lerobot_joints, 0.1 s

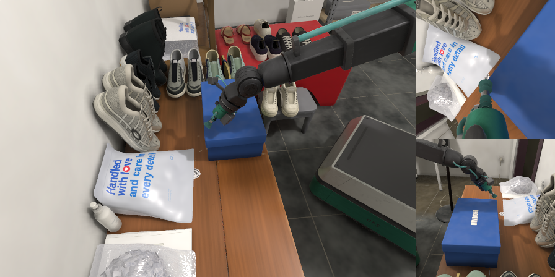R joints -46 73 107 107 1 -34 45, 597 560 573, 43 45 -78, 11 -89 -45, 40. Torso joints 432. Camera 238 917 1101, 46 -46 -76, -75 -66 -6
{"j1.pos": -45.5, "j2.pos": 72.6, "j3.pos": 107.4, "j4.pos": 107.4, "j5.pos": 0.8, "j6.pos": -34.3, "j7.pos": 45.0, "grip.pos": 100, "t1.pos": 432.5}

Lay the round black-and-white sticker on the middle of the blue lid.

{"j1.pos": -47.9, "j2.pos": 74.6, "j3.pos": 129.2, "j4.pos": 129.1, "j5.pos": 1.0, "j6.pos": -44.8, "j7.pos": 46.2, "grip.pos": 100, "t1.pos": 432.4}
